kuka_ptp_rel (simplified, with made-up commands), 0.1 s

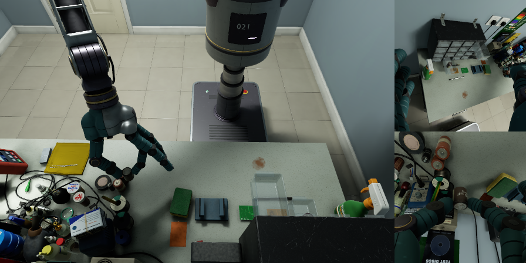R joints 57 62 45 94 92 -31 106, 790 -434 932, 42 11 -90, -28 96 -1, 25, tips 0 -28 231, 37 124 232, 0 25 235, -37 137 227. L joints 14 13 -17 118 70 39 -8, 714 333 1325, 66 -47 -58, -27 -88 39, 202, tips 0 120 232, 37 -117 234, 0 -117 234, -37 -117 234. Torso joints 282. Camera 1118 -192 1628, -57 -2 -82, -2 100 -1

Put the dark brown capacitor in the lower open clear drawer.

R: PTP_REL {A1 -1.49, A2 -0.86, A3 -1.02, A4 2.46, A5 -3.16, A6 0.43, A7 5.39}
R: GRIP(10.1)
R: SET_ring({ring_x 0.0, ring_y -1.4, ring_z 1.0})
L: PTP_REL {A1 0.03, A2 -0.05, A3 -0.02, A4 0.04, A5 -0.02, A6 0.03, A7 -0.02}
